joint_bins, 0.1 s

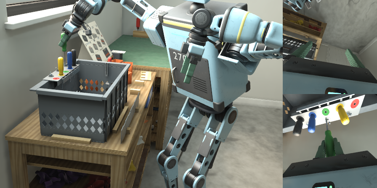R joints -18 134 33 101 87 -69 90, 558 -423 384, 38 -39 -84, 71 70 0, 25. L joints 142 66 -100 132 -72 86 -152, 368 249 383, 16 -13 -98, 62 78 0, 110. Torso joints 460. Base. Camera 1143 991 703, -57 -74 -36, -80 60 5

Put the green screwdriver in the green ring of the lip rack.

126 128 127 129 126 130 130 28 128 128 128 128 128 128 128 255 128 128 128 128
